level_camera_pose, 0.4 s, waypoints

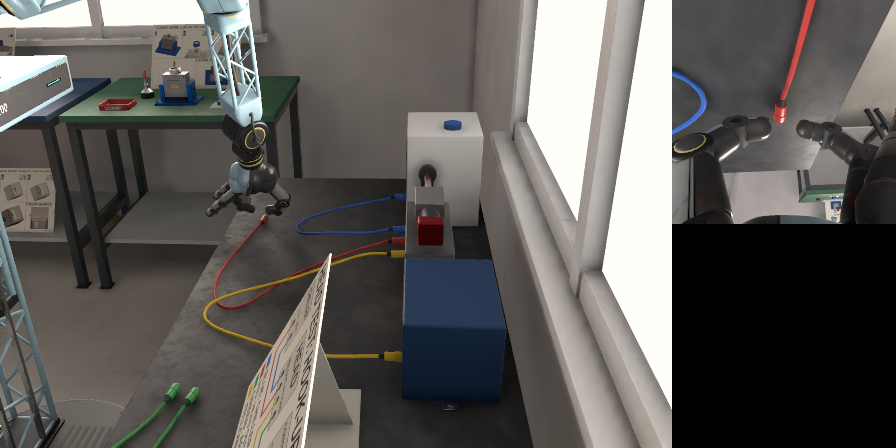R -220 711 1563, 1 92 39, -99 -6 16, 27, tips 0 -26 158, 30 125 157, 0 24 160, -30 124 158. Camera 749, -2 43 90, 100 4 0
R445678641501592539401494516027t500500500i500500500m500500500r500500500

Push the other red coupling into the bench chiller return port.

R445686641500591542401494514027i500501499r500502498
